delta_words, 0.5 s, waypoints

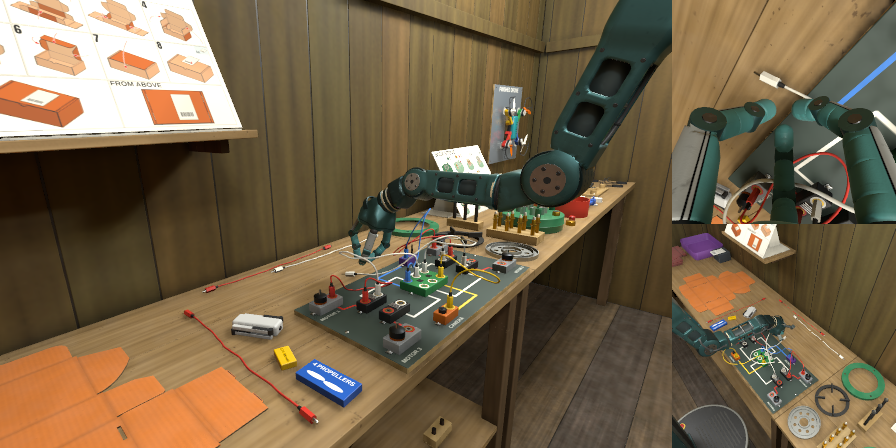R 59 330 879, -30 94 16, 73 33 -60, 18, tips 0 -17 152, 15 9 152, -15 9 152. Base. Camera 396, -1 27 96, 100 3 0

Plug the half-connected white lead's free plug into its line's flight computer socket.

R left 23 down 46 away 21 tipaway 3 ccw 14 tipright 2 open 1t500500500i500500500m500500500 B500500500
